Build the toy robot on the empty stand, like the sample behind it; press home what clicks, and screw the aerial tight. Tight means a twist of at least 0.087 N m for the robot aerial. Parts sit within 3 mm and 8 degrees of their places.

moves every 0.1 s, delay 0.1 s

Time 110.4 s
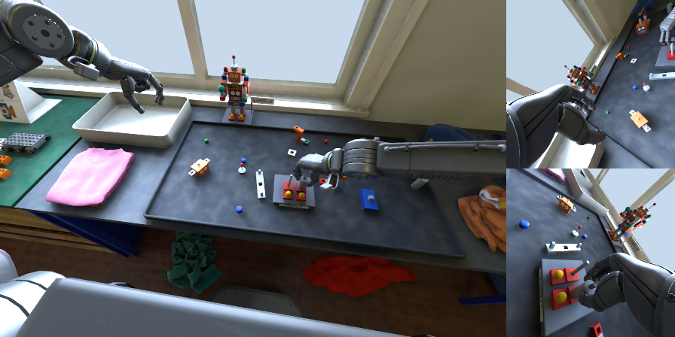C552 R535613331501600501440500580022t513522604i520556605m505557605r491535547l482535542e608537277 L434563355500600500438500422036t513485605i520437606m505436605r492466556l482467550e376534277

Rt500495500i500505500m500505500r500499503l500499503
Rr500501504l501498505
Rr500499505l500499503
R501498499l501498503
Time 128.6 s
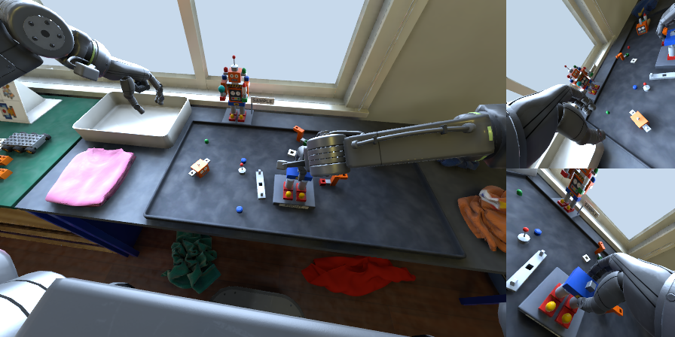C552 R530603332500600500513500599033t512517604i520563605m506563605r492536547l482535543e596532288 L434563355500600500438500422036t513485605i520437606m505436605r492466556l482467550e376534277

R501507499
R500507499
R501507499
R501508499
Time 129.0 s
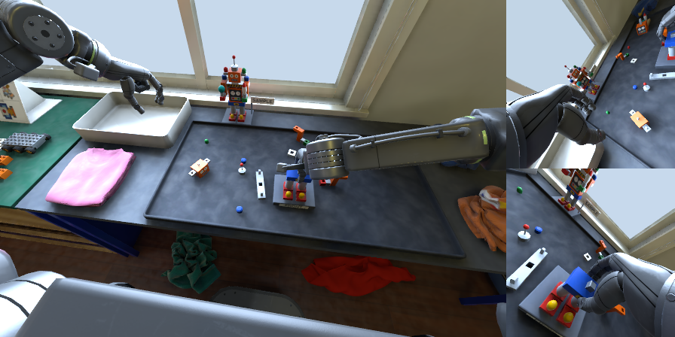C552 R530606332500600500513500599033t512517604i520563605m506563605r492536547l482535543e595533289 L434563355500600500438500422036t513485605i520437606m505436605r492466556l482467550e376534277

R501507499
hold
hold
hold
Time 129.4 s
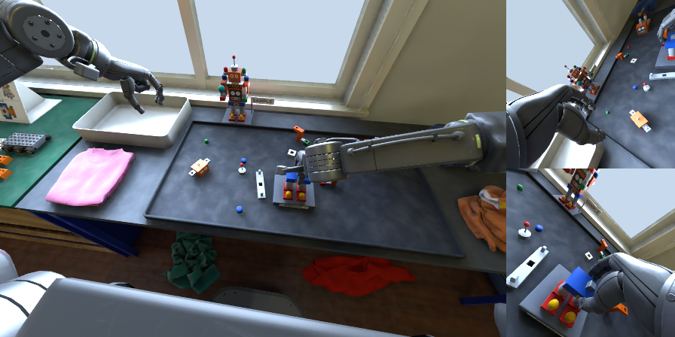C552 R530607332500600500513500599033t512517604i520563605m506563605r492536547l482535543e595534289 L434563355500600500438500422036t513485605i520437606m505436605r492466556l482467550e376534277

R501504499
R501506499t503529490i499486497m499485495
R501508499t505542480i498478494m499478492
R501509499t506544478i498477493m499477491
R501511499i498476493
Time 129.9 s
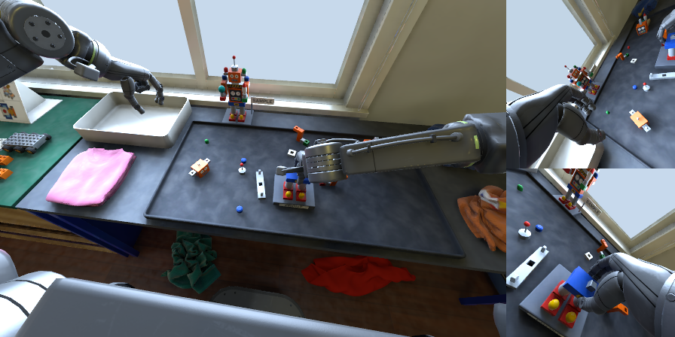C552 R530608332500600501513499599031t512518604i520562605m506562604r492536547l482535543e595535290 L434563355500600500438500422036t513485605i520437606m505436605r492466556l482467550e376534278

R501512499
Ri498477493m499478491
Rt505540481i498479494m499479493
Rt505537484i498481495m499481494
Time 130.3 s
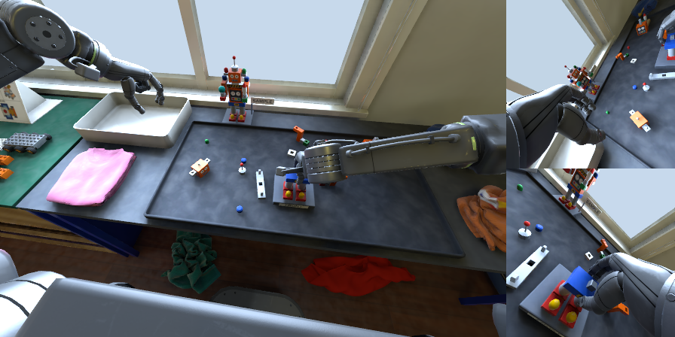C552 R530608333500600501513499599032t512518604i520562605m506562604r492536547l482535543e595535290 L434563355500600500438500422036t513485605i520437606m505436605r492466556l482467550e376534278

Rt504534486i498483495m499483494
Rt504532488i498484496m499484495
Rt504531489
Rt504532488
R501505499t505538484i498481495m499482494
R501501499500500500500t503531490i499485497m499485496
R501500499t501511498i500495499m500495499
Rt500499500i500501500m500501500
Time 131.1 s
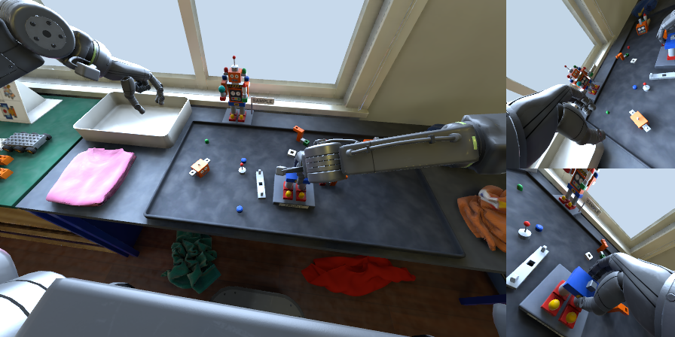C552 R530608332500600501513499599032t512517604i520562605m505562604r492536547l482535543e595535290 L434563355500600500438500422036t513485605i520437606m505436605r492466556l482467550e376534278

Rt500499500
Rt500499500i500502500m500502500
Rt500499500i500502500m500502500
Rt500494500i500506500m500506500r500499501l500500501
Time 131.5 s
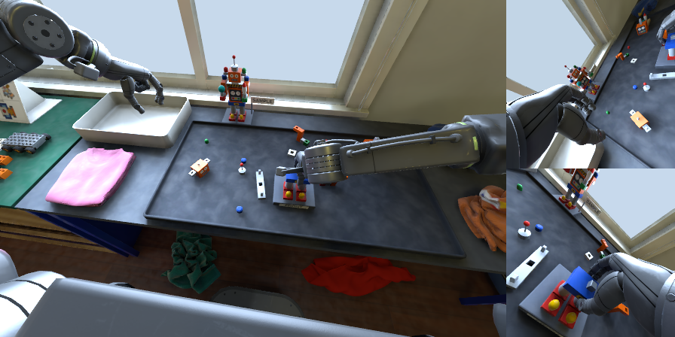C552 R530608332500600501513499599037t512515604i520564605m506564604r492536547l482535543e595535289 L434563355500600500438500422036t513485605i520437606m505436605r492466556l482467550e376534277

Rt501492500i500507500m500507500r500499504l500498502
R501499499t501495500i500504500m500504500r500499503l500499504
Ri500500501m500500501r500499506l500499503
R501498499t500501501
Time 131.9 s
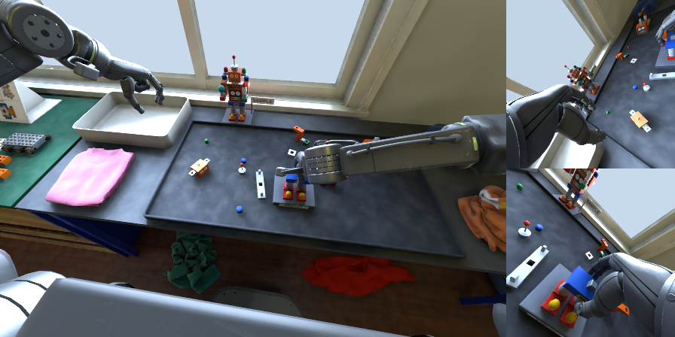C552 R530608332500600501513499599049t513508604i520570605m506570605r492534551l482533546e595535289 L434563355500600500438500422036t513485605i520437606m505436605r492466556l482467550e376534277

R501492499t500501500i500499500l500500501e499492499
R504484501t500498500i500503500m500503500r500500502l500500501
R517479508t500492500i500509500m500509500l500500501
R534478518500499500500t500489500i500511500m500511500l500500501
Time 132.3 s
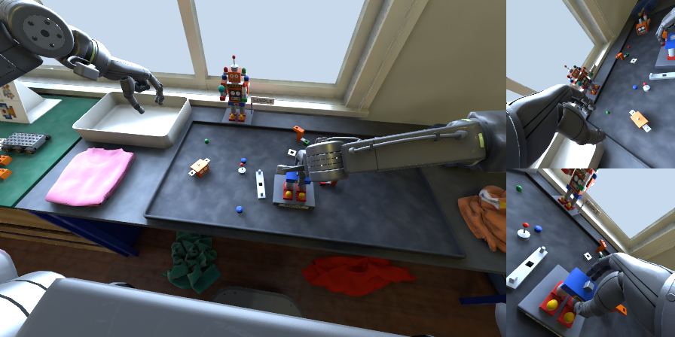C552 R531605332500600501513499599053t513507604i520572606m506572605r492534555l482533548e596532288 L434563355500600500438500422036t513485605i520437606m505436605r492466556l482467550e376534277

R555483528l501500501
R571488537500498500500l501500501e535498464
R581495542500498500500l500500501e532501465
R585500544500498500500l500500501
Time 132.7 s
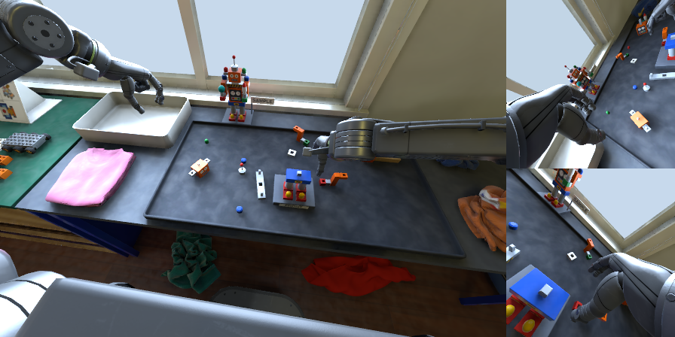C552 R550600343500600500511500599069t513498604i520580605m506580605r492534555l482533549e606531278 L434563355500600500438500422036t513485605i520437606m505436605r492466556l482467550e376534277

R586504545500498500500l500500501
R586507545501498500500
R586511545501498500500e506511495
R585514544
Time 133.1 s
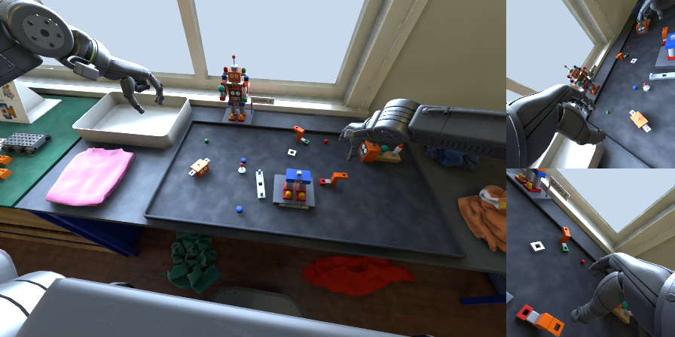C552 R576602356499600499509501600070t513498604i520580605m506580605r492534555l482533549e612534272 L434563355500600500438500422036t513485605i520437606m505436605r492466556l482467550e376534277

R580518541501499499500
R571520537501499499500
R555521529
R539520520501499499500
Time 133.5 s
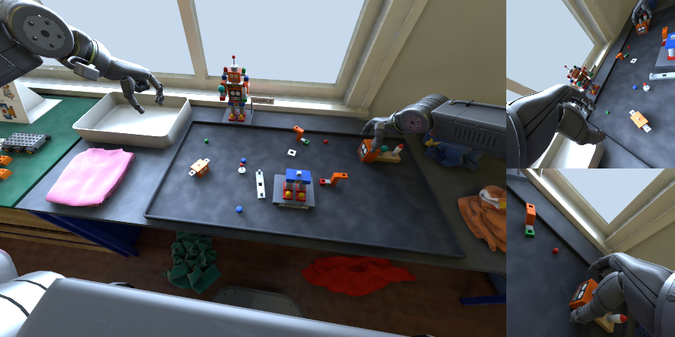C552 R599608368500600499507501600070t513498604i520580605m506580605r492534555l482533550e610540275 L434563355500600500438500422036t513485605i520437606m505436605r492466556l482467550e376534277

R523515511
R511511506
hold
hold
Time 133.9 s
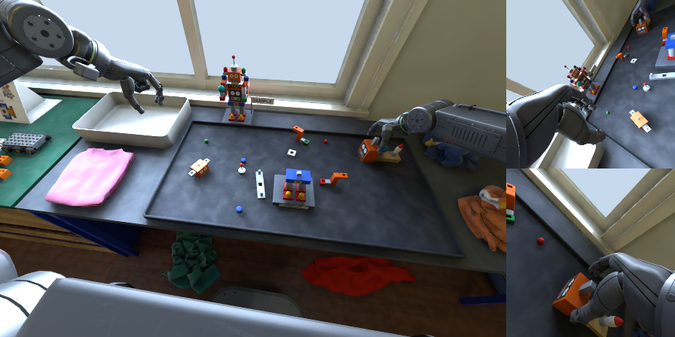C552 R605612371500600500507500600070t513498604i520580605m506580605r492534555l482533550e608544277 L434563354500600500438500422036t513485605i520437606m505436605r492466556l482467550e376534277

hold
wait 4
R499499498
hold
hold
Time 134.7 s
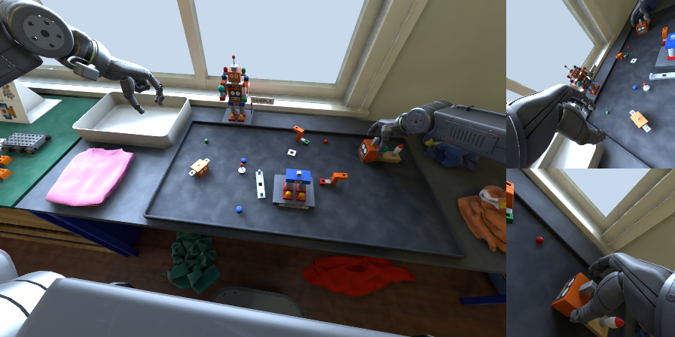C552 R605612371500600500507500600070t513498604i520580605m506580605r492534555l482533550e608544277 L434563355500600500438500422036t513485605i520437606m505436605r492466556l482467550e376534277

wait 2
R499505499
R499511499
R499516499500500501500
R500517499t500503500i500497500m500497500
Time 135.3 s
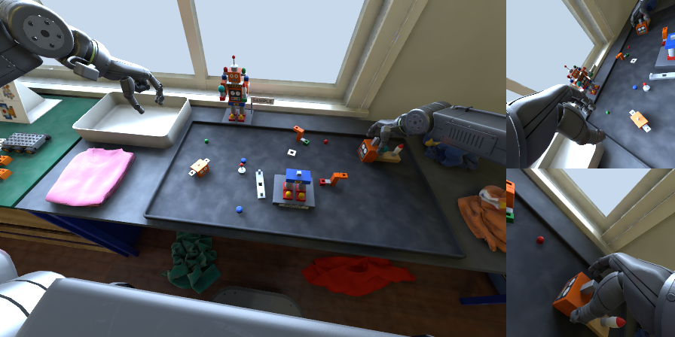C552 R604614371500600500507500600070t513498604i520580605m506580605r492534555l482533550e608545278 L434563355500600500438500422036t513485605i520437606m505436605r492466556l482467550e376534277

R500513499t500509500i500492500m500492500
Rt500512500i500488500m500488500
Rt500505500i500498500m500498500
Rt500511500i499496500m500496499r500500498l500500499
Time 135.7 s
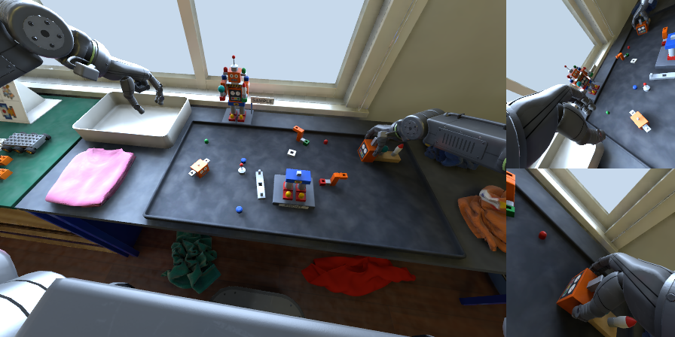C552 R604618371499600500507500600055t513505604i520572605m506572606r492534555l482533550e608547278 L434563354500600500438500422036t513485605i520437606m505436605r492466556l482467550e376534277

Rt501521499i499492500m499493499l500500498
R499499499t501525497i499488499m499489498r500500497l501500498
R498493498501499500500t502523497m500488498l501501498
R494485496501497500500t502524496i499486499m500486498r500500498l501501498e502490497 Le501499502
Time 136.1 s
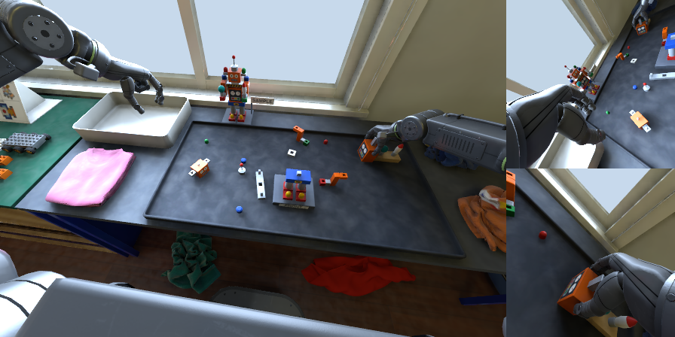C552 R604618371499600500507500600053t512508605i520573605m505573605r492534553l482533548e608547278 L434563355500600500438500422036t513485605i520437606m505436605r492466556l482467550e376534277

R483474490501490500500r500500498
R469466482500482500500r500500498l500500498
R454461473500473500500
R441459467500465500500r500500498l500500498
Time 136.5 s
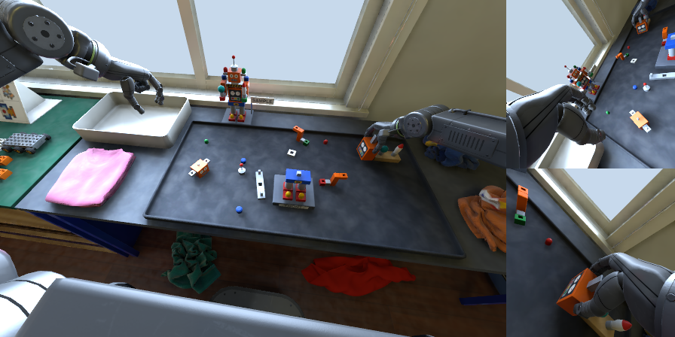C552 R599611369500600500496500600053t513507605i520572605m505572605r492534551l482534545e611542274 L434563354500600500438500422036t513485605i520437606m505436605r492466556l482467550e376534277

R433460462500460500500
R429462460500457500500e508490486
R426464459500456500500t501525496m500488498r500501498l500501499e503489493
R425466458500456501500
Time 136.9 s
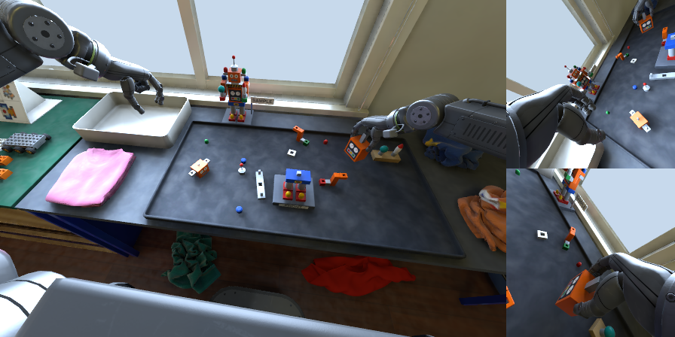C552 R579600358500600501456500590053t513507605i520572605m505572605r492534549l482534544e614539269 L434563355500600500438500422036t513485605i520437606m505436605r492466556l482467550e376534277

R424468457499455501500
R424470457499455501500
R423474457499454500500
R425478458500455501500r499501499e483495523
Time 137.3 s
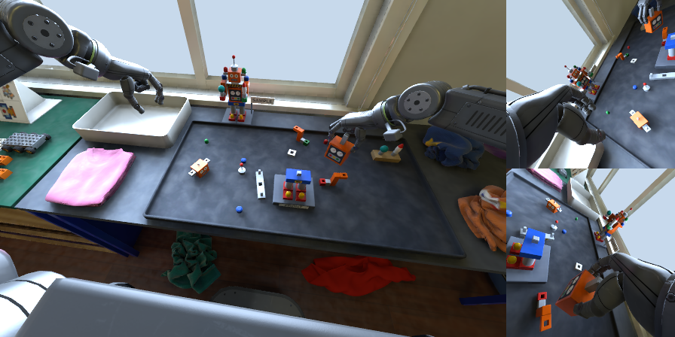C552 R556590346500600501421500561053t513507605i520572605m506572605r492535548l482535543e613537271 L434563355500600500438500422036t513485605i520437606m505436605r492466556l482467550e376534277

R432485461500459501500
R442491467500465501500
R458500475499474501500
R472506483499483501500
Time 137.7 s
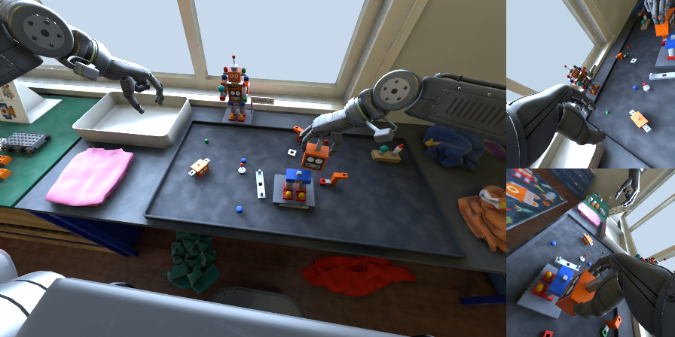C552 R535586335500600501403500523053t513507605i520572605m506572605r491535547l482535543e607536278 L434563355500600500438500422036t513485605i520437606m505436605r492466556l482467550e376534277

R485508490
R493506495500495500500
R497503497500498500500
R499501498
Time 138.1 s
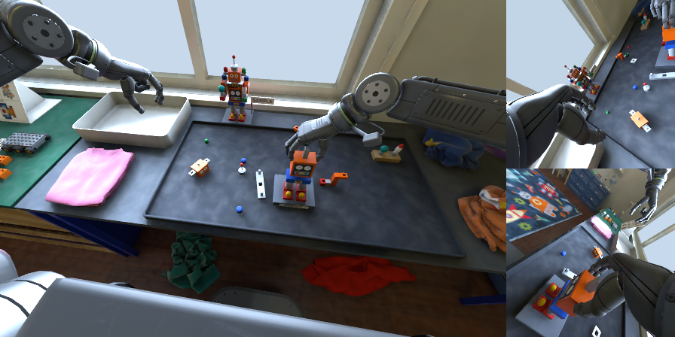C552 R530588332500600500401500512053t513507605i520572605m506572605r491535547l482535543e606537280 L434563355500600500438500422036t513485605i520437606m505436605r492466556l482467550e376534277

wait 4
R501499499
R502499499
hold
hold
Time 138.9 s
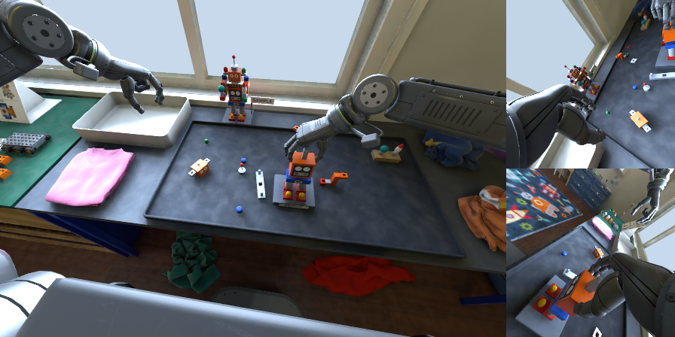C552 R530588332500600500401500511053t513507605i520572605m506572605r491535547l482535543e606537280 L434563355500600500438500422036t513485605i520437606m505436605r492466556l482467550e376534277

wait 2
R500499499
R500498499500499501500
hold
R500501499
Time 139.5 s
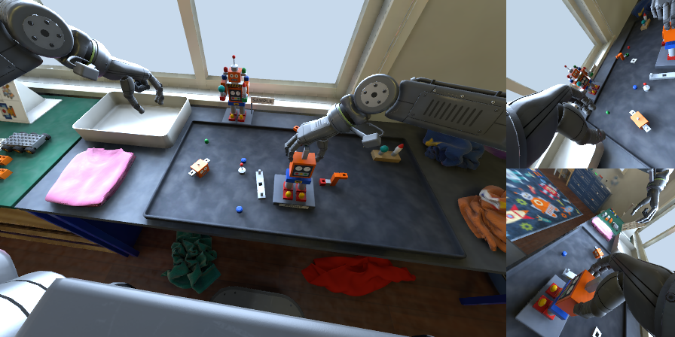C552 R530588332499600500401499511053t513507605i520572605m506572605r491535547l482535543e606537280 L434563355500600500438500422036t513485605i520437606m505436605r492466556l482467550e376534277

R501504499
R501506498
R501507498
R500508499t500524496i500487499m499488498r500501500
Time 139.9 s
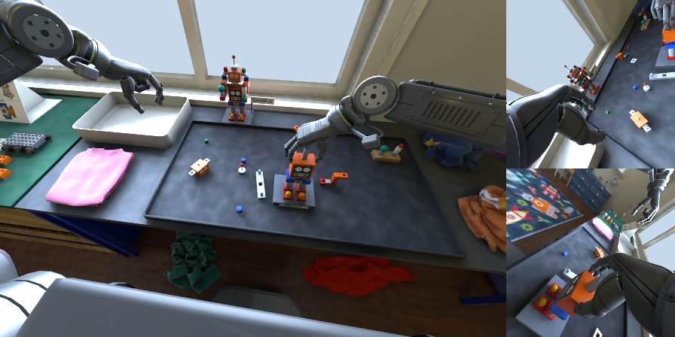C552 R530589332499600500401499511053t513507605i520572605m506572605r491535547l482535543e606538280 L434563355500600500438500422036t513485605i520437606m505436605r492466556l482467550e376534277

R500507499
hold
hold
hold
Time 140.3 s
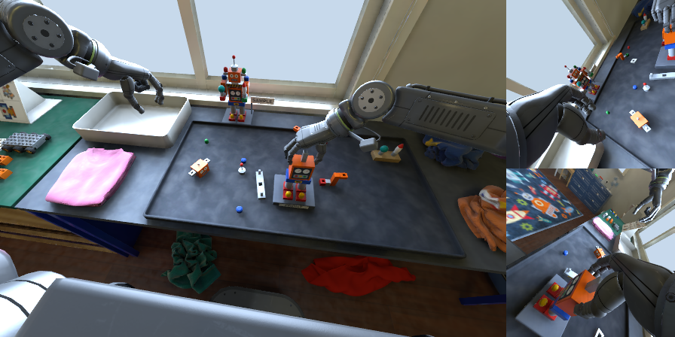C552 R530591332499600500401499511053t512507604i520572605m505572605r491536547l482535543e606539280 L434563355500600500438500422036t513485605i520437606m505436605r492466556l482467550e376534277

hold
R501502499500501500500t503537491i499482498m499482496
R501504499t504543487i498478497m499479495
R501506499t504545485i498476496m499477494
R501507499t504543486i498477496
R501509499t503539489i499479497m499479495
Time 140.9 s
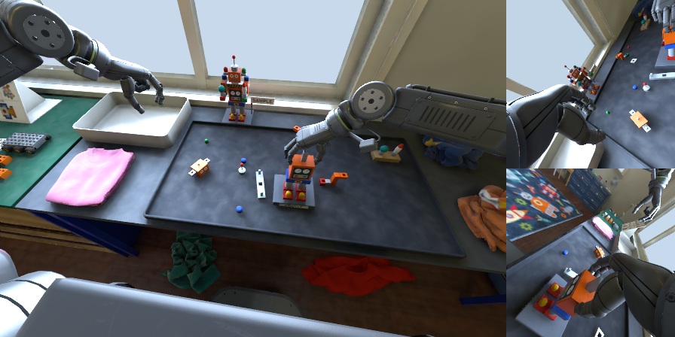C552 R530591332499600500401499511052t512508604i520572605m505572605r491536547l482535543e606539280 L434563355500600500438500422036t513485605i520437606m505436605r492466556l482467550e376534277

R501511499t503534492i499482498m500482497
R501512499t502528495i499486499m500486498
Rt502522497i499488499m500488498
Rt502518498i499490500m500490499
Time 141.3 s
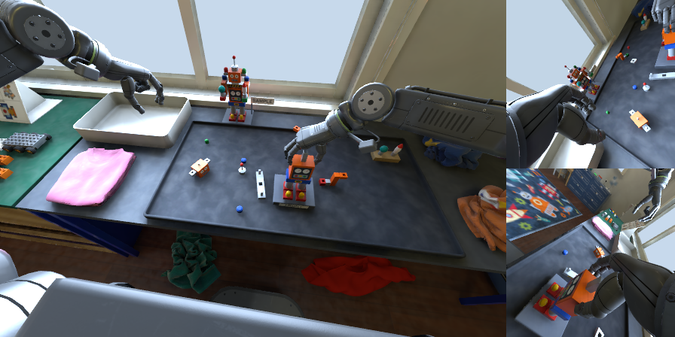C552 R530592333499600501401499512052t512507604i520572605m506572605r491536547l482535543e606540281 L434563355500600500438500422036t513485605i520437606m505436605r492466556l482467550e376534278

Rt502517499i499491500m500491499
Rt502522498i499489500m499490499
R502508499t503530495i499485499m499486498
Rt504540490i498480497m499481496
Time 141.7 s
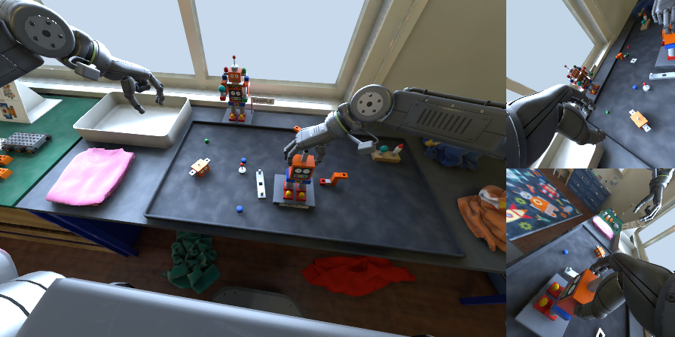C552 R530592332499600500401499511053t512506604i520571605m505571605r491536547l482535543e606540281 L434563355500600500438500422036t513485605i520437606m505436605r492466556l482467550e376534278

Rt504544487i498477496m499478495
R502509499
R502510499t504542488i499478496m500479495
R502511499t504538490i499481497m500481496
R502512499t503534493i499483498m500484497
R502514499t502528495i499486499m499486498
R502514499t502524497i499488499m499488499
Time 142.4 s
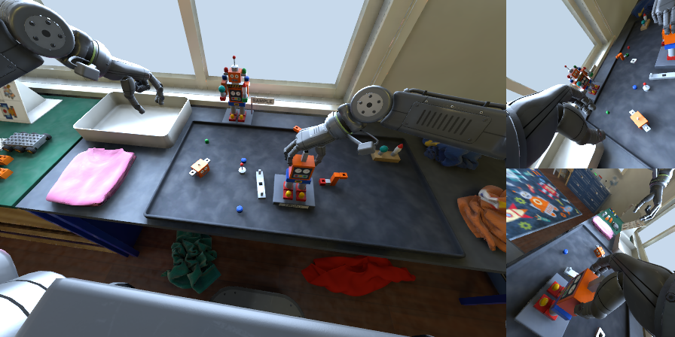C552 R530593333499600501401499512052t512507604i520571605m506571604r491536547l482535543e606540281 L434563355500600500438501422036t513485605i520437606m505436605r492466556l482467550e376534278

R502514499t502521497i499490499m499490499
Rt502521498
Rt502524497i499488499m500488498
R502510499t502527496i499487499m500487498
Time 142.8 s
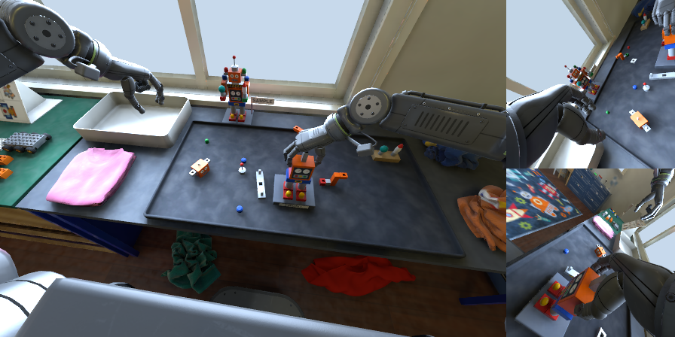C552 R530594333499600501401499511053t512506604i520571605m505571604r491536547l482535543e606541281 L434563355500600500438500422036t513485605i520437606m505436605r492466556l482467550e376534278

Rt503530495i499485499m500485498e499500501
Rt503532494i499484499
Rt503533494m499484498
hold
Rt503532494
